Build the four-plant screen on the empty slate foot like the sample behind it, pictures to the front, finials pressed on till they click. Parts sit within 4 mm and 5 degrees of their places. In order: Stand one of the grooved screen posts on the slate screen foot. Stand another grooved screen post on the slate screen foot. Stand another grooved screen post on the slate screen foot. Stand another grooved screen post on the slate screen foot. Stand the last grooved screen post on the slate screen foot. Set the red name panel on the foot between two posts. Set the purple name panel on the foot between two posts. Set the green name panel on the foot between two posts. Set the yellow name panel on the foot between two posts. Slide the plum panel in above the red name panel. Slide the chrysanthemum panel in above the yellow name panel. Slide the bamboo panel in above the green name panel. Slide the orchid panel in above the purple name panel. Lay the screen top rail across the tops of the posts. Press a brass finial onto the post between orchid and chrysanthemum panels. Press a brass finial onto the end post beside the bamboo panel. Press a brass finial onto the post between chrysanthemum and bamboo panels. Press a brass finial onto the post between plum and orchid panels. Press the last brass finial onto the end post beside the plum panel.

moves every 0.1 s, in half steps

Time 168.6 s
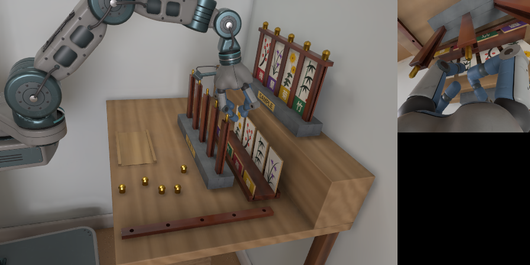C530 R537598446523597493581485557015t500492656i521500625m500526657r479500625e453523431

R518558493500536515500
R516560494500536515500
R512562492500536515500
R510564493498534514500
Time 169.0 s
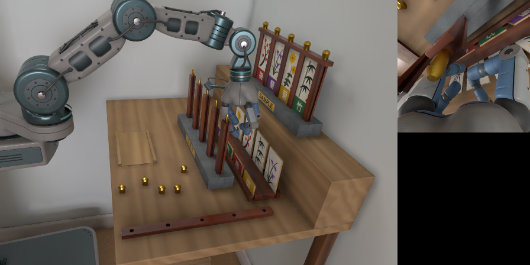C530 R540611444509599489594495534015t500492656i521500625m500526657r479500625e464532436

R508566497497528512500
R504566500497518507500
R502564501498510504500e516536503
R501552498e509528495
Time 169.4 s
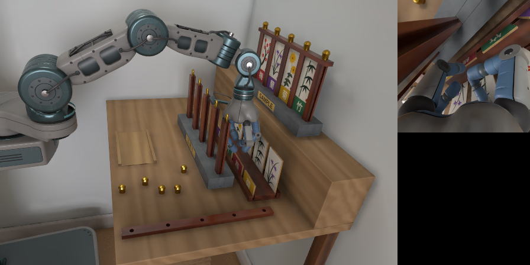C530 R540624444502599486598501522015t500492656i521500625m500526657r479500625e471541440

R501536498e501520492
R500518500e500508496
R499506502
hold
